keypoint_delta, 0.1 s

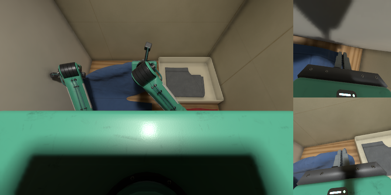R -11 464 416, -1 59 81, 100 1 0, 4. L -432 603 410, -35 85 40, 0 -43 90, 4. Base. Head 0 66. Camera 748, 0 91 41, 100 0 0

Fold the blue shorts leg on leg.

R500500498505499501496499501 L500500499500499505500502496 B500500500 E499500
